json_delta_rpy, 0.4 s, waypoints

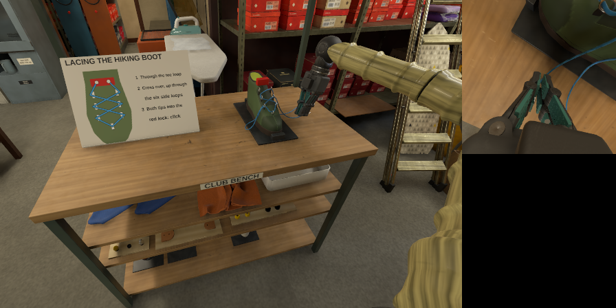R 756 -579 53, -4 27 -96, 99 17 0, 5. Camera 130 -32 471, 72 -28 -63, -36 -93 0

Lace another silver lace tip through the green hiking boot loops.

{"arm": {"position": {"x": -9.8, "y": -15.7, "z": 84.7}, "rotation": {"roll": 3.6, "pitch": -0.5, "yaw": -15.5}, "grip": 0.00}}
